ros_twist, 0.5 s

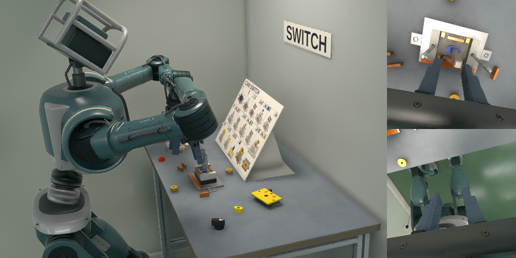R 276 -120 1023, -17 -1 -99, 0 -100 1, 33. L 393 63 893, 18 0 -98, 1 -100 0, 33. Base. Camera 29 -1456 1586, 21 91 -35, 97 -25 -7

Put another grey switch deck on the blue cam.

right_twist: {linear: {x: 0.000, y: 0.000, z: 0.000}, angular: {x: 0.00, y: 0.00, z: 0.00}}
right_gripper: {position: 0.033}
left_twist: {linear: {x: 0.031, y: 0.082, z: 0.136}, angular: {x: 0.00, y: -0.04, z: 0.35}}
left_gripper: {position: 0.075}
cmd_vel: {linear: {x: 0.000, y: 0.000}, angular: {z: 0.000}}
